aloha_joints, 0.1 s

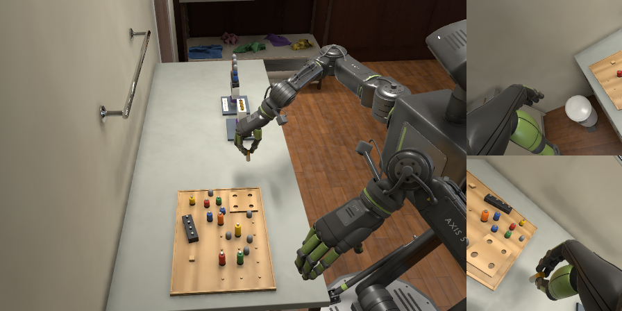R joints 86 89 -88 126 59 -65 55, 418 -385 135, 0 -1 -100, 98 -19 0, 5, tips 15 37 124, 24 57 125, 6 57 125, -10 43 56, -22 42 51. L joints 99 54 -61 114 77 -101 55, 456 223 336, 0 0 -100, -100 0 0, 96, tips 15 12 123, 21 -106 124, 4 -106 125, -13 -107 122, -28 -104 102. Torso joints 342. Base. Camera 758 646 949, -21 -76 -61, -96 28 -1
[1.725, 0.936, -1.073, 1.993, 1.346, -1.768, 0.963, 1.00, 0.015, 0.012, 0.123, 0.021, -0.106, 0.124, 0.004, -0.106, 0.125, -0.013, -0.107, 0.122, -0.028, -0.104, 0.102, 1.494, 1.556, -1.529, 2.198, 1.023, -1.136, 0.957, 0.05, 0.015, 0.037, 0.124, 0.024, 0.057, 0.125, 0.006, 0.057, 0.125, -0.010, 0.043, 0.056, -0.022, 0.042, 0.051, 0.342, 0.000, 0.000, 0.000]

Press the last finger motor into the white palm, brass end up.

[1.735, 0.930, -1.070, 1.983, 1.352, -1.776, 0.959, 1.00, 0.015, 0.012, 0.123, 0.021, -0.106, 0.124, 0.004, -0.106, 0.125, -0.013, -0.107, 0.122, -0.028, -0.104, 0.102, 1.529, 1.674, -1.489, 2.122, 1.166, -1.100, 0.734, 0.00, 0.016, 0.047, 0.120, 0.023, 0.051, 0.123, 0.006, 0.052, 0.123, -0.010, 0.043, 0.055, -0.022, 0.042, 0.051, 0.338, 0.000, 0.000, 0.000]
